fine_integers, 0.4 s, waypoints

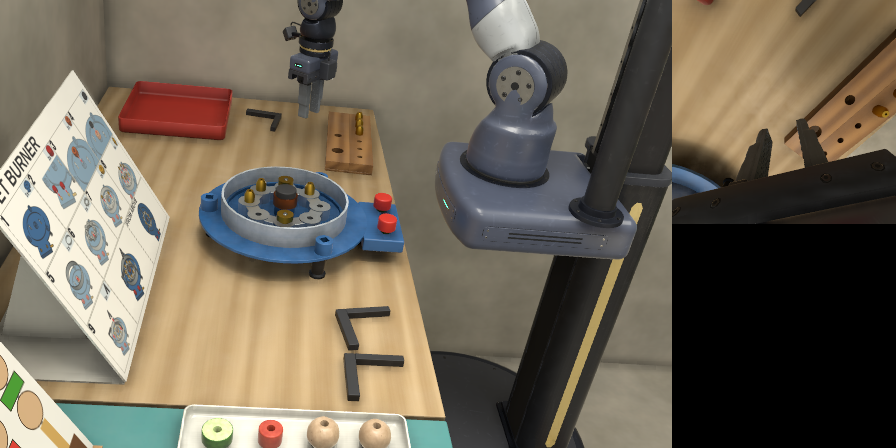R 416 -244 113, 0 1 -100, -57 -82 -1, 32. Base. Camera 486 1201 701, -9 -86 -51, -99 4 11
41558,-24373,11319,-29929,9315,6,3213,0,0,0

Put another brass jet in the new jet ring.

29178,-34178,8534,-27752,14675,-10,3213,5,3,1
